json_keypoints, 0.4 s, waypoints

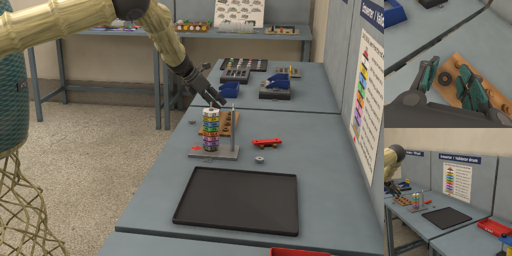R 770 407 60, 61 27 -74, 41 -91 0, 48. Base. Camera 799 -1257 591, -7 93 -36, 100 7 -1
{"arm": {"points": [696.5, 374.4, 148.8, 756.0, 438.5, 59.7, 783.8, 376.0, 59.6]}, "base": [0.0, 0.0, 0.000]}

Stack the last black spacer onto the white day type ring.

{"arm": {"points": [699.2, 374.6, 135.8, 758.9, 438.6, 47.0, 786.7, 376.1, 46.9]}}
